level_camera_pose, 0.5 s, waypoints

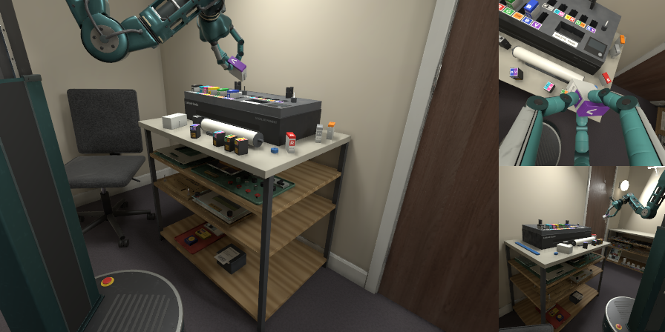R -56 14 883, 37 78 51, 70 13 -71, 20, tips 0 -14 151, 17 10 152, -18 10 151. Base. Camera 1107, 1 38 92, 100 -2 0
R486504471537578551570513429020t500500500i500500500m500500500 B500500500

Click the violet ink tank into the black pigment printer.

R486504471537578550569513429004t499505497i475494487m522497490 B632518657
